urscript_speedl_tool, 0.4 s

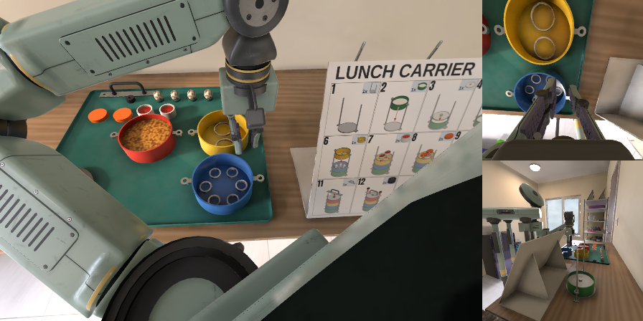R 10 324 279, 0 100 0, 99 0 12, 22. Base. Head -33 55. Camera 436, 0 82 58, 100 0 0

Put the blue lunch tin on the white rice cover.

speedl(in_tool([0.000, -0.030, 0.007, 0.00, 0.00, -0.73]), a=5)
rq_move(208)
set_base([0.000, 0.000, 0.000])
set_head([0.00, 0.00])
